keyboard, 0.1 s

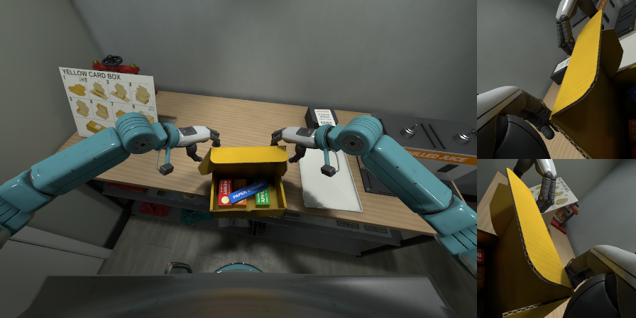R 143 450 346, -14 98 15, -75 -20 63, 52, tips 16 13 124, 21 80 126, 4 81 125. L -100 449 348, 14 98 15, -77 20 -61, 49, tips 17 -16 124, 21 -80 125, 4 -80 125. Base. Head 0 54. Camera 1407, 0 81 58, 100 0 0

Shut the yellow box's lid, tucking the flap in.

R> d18 f2 s8 x1 L> a17 f2 s10 q1 thumb -1 1 0
